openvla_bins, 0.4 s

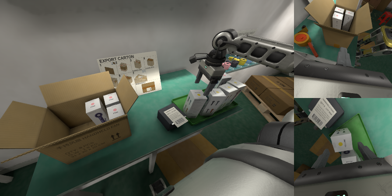R 275 -57 493, 0 72 69, -4 -69 72, 90. L -522 113 239, 72 14 68, 48 61 -63, 0. Base. Head -26 44. Camera 522, 0 -72 -69

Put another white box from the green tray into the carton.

129 137 135 130 131 131 208 128 128 128 128 128 128 0 128 128 128 128 128
